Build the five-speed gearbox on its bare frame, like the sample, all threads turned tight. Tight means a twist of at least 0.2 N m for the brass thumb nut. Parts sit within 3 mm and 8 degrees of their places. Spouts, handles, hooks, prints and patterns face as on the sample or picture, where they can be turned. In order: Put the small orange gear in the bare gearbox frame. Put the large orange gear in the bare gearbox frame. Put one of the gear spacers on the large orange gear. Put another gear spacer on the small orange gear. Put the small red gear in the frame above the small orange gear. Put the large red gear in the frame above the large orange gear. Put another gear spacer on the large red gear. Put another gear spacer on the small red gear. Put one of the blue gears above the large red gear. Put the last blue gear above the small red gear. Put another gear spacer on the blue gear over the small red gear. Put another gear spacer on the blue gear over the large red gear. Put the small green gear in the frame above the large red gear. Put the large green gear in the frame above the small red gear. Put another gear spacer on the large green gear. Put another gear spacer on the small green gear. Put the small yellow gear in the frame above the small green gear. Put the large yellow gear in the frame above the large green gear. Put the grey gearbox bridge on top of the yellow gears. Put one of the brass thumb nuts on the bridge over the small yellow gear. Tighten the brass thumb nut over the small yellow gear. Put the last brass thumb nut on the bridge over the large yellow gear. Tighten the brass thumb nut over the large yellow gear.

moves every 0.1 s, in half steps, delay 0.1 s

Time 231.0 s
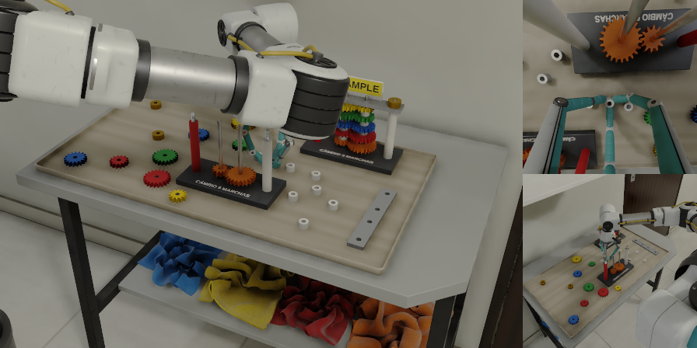C533 R505678536500600500447500585013t500486698i511506698m489507698e512594445

R498456499
R497428497t500508498e510468497
R494400492e513456492
R493380485e515448486
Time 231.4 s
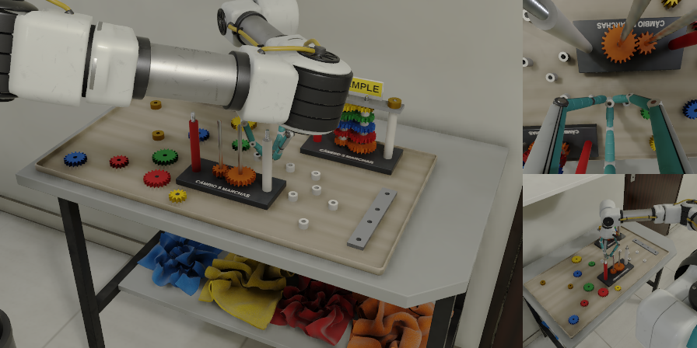C533 R505670536500600500447500585013t500486698i511506698m489507698e513592444

R487370477
R481368468
R470372458498500499500
R458378450
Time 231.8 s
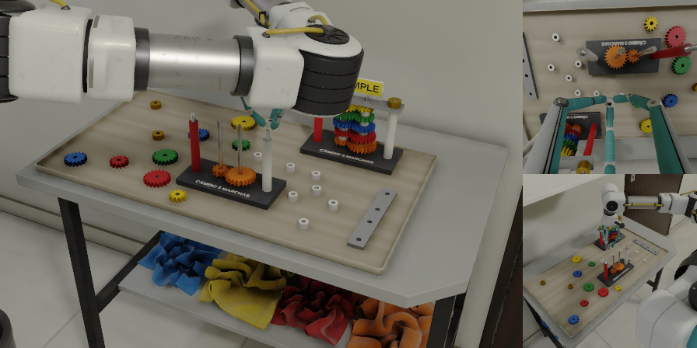C533 R503650532500600501447499585013t500486698i511506698m489507698e515583441

R447398440
R441426431
R441462431
R449498438
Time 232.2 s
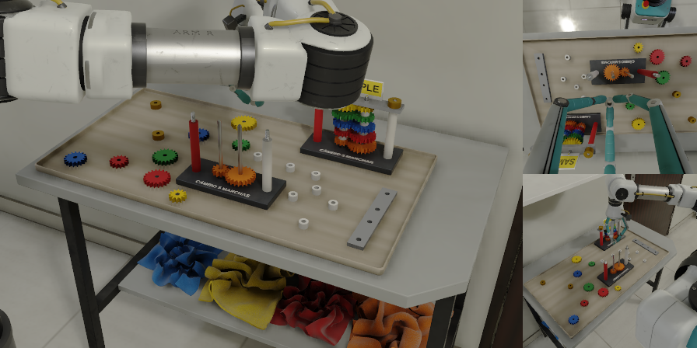C533 R495635522501600500447500585013t500486698i511506698m489507698e517577435

R463520454
R476528473e501506471
R487524487
R493518496
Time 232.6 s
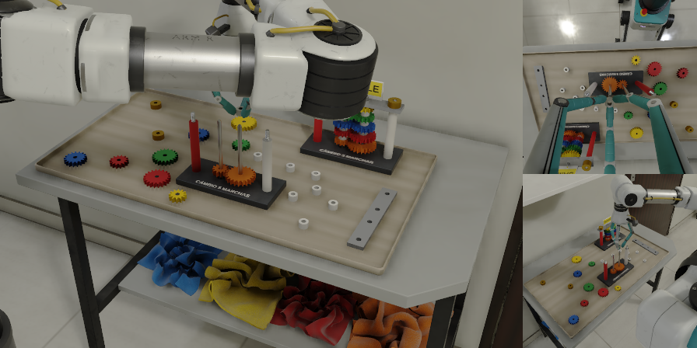C533 R490637515500600500447500585013t500486698i511506698m489507698e518577429

hold
hold
hold
R496498499
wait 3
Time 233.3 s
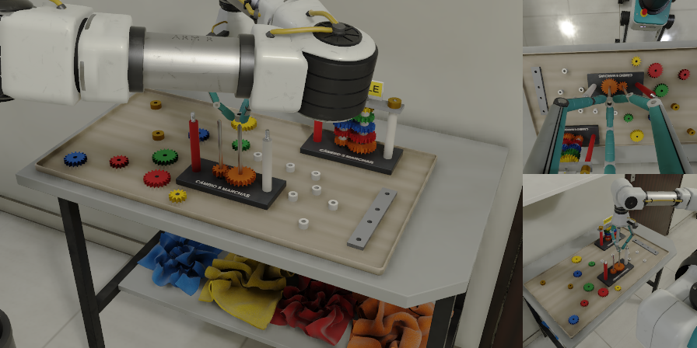C533 R489639515500600500447500585013t500486698i511506698m489507698e517578429

R496506499
R496512499
R497520497
R496524499
R496536499
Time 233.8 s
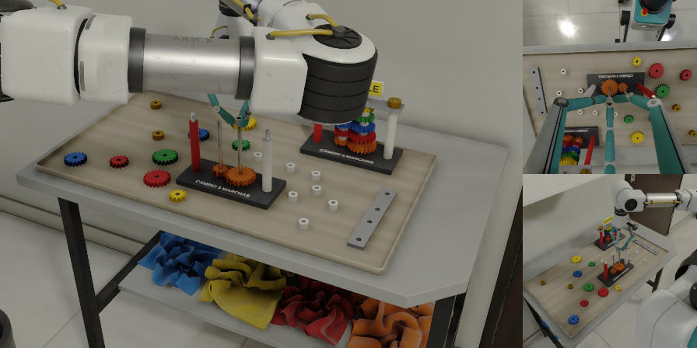C533 R489642515500600500447500585013t500486698i511506698m489507698e517578428

R496554499
R498580499
R496602499
R496606499
